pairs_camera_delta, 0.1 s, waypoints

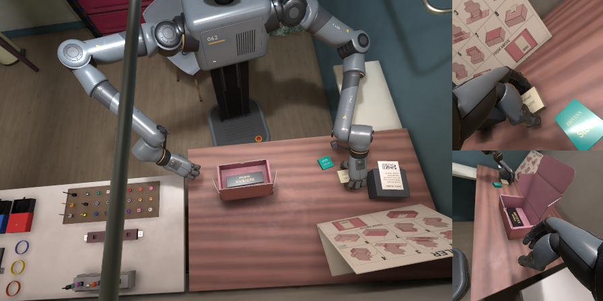R -139 61 994, 25 12 96, 80 53 -28, 26, tips 17 25 124, 25 68 125, 6 68 125, -14 68 121. L 503 109 1016, 9 33 94, -15 -93 34, 65, tips 17 -4 124, 27 -86 125, 6 -87 125, -16 -88 121. Base. Camera 1858, -10 -34 -94

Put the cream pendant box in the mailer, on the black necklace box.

R: position x=+0 y=+0 z=+0 rotation rx=-0.8 ry=-0.3 rz=-0.3 grip=-1 thumb thumb_x=+1 thumb_y=+0 thumb_z=+0 index index_x=+0 index_y=+0 index_z=+0 middle middle_x=+0 middle_y=+0 middle_z=+0 ring ring_x=+0 ring_y=+1 ring_z=+0 | L: position x=+0 y=+1 z=+2 rotation rx=-0.4 ry=+0.1 rz=+0.0 grip=-10 thumb thumb_x=+0 thumb_y=-4 thumb_z=+0 index index_x=+0 index_y=+7 index_z=+0 middle middle_x=+0 middle_y=+7 middle_z=+0 ring ring_x=+0 ring_y=+6 ring_z=+0 | base forward=+0 left=+0 turn_left=+0.0
